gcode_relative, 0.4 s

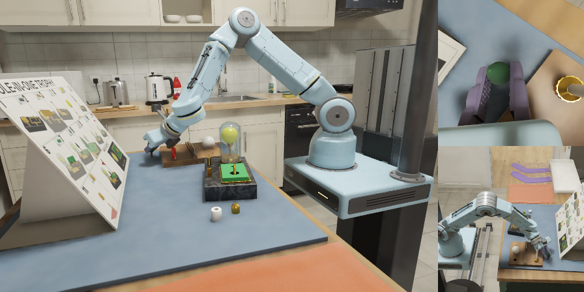R 639 -130 44, 53 -55 -65, -71 -70 1, 23. Base. Camera 669 757 279, -26 -93 -27, -96 28 -4

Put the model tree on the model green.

G91 G1 X0.1 Y0.2 Z5.0 A0.0 B0.0 C0.0 S13.1
